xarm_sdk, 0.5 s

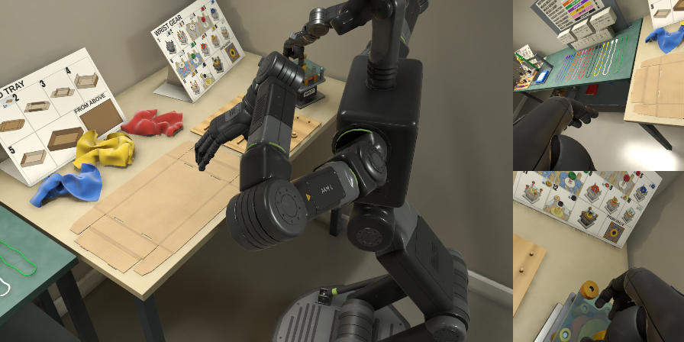R 332 -631 140, 0 0 -100, 82 -57 0, 25, tips 15 18 125, 15 74 126, 6 43 74, -10 40 65, -21 39 59. L 276 239 387, 0 1 -100, -94 -34 0, 96, tips 15 12 123, 21 -106 124, 4 -106 125, -13 -107 122, -28 -104 102. Base. Camera -35 1056 1069, 23 -74 -64, -96 -27 -3
right.set_servo_cartesian([331.6, -631.1, 139.5, 179.9, 0.1, 55.4])
right.set_gripper_position(224)
right.move_thumb(15.2, 18.5, 124.6)
right.move_index(15.4, 74.2, 125.7)
right.move_middle(6.0, 43.2, 74.3)
right.move_ring(-9.7, 39.8, 65.5)
right.move_little(-21.2, 38.8, 59.4)
left.set_servo_cartesian([275.9, 239.1, 387.2, -179.9, 0.3, -70.0])
left.set_gripper_position(850)
left.move_thumb(15.0, 12.0, 123.1)
left.move_index(21.1, -105.6, 124.2)
left.move_middle(4.0, -106.2, 125.3)
left.move_ring(-12.5, -106.9, 121.5)
left.move_little(-28.1, -104.4, 102.2)
base.move(0.0, 0.0, 0.0)

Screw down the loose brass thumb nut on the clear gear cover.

right.set_servo_cartesian([359.7, -600.1, 139.4, 179.8, 0.2, 55.2])
right.set_gripper_position(230)
right.move_thumb(15.3, 17.8, 124.9)
right.move_index(15.2, 76.5, 125.7)
right.move_middle(6.3, 43.3, 74.1)
right.move_ring(-9.7, 39.9, 64.8)
right.move_little(-21.0, 38.9, 59.0)
left.set_servo_cartesian([276.1, 239.8, 386.9, -179.9, 0.3, -70.0])
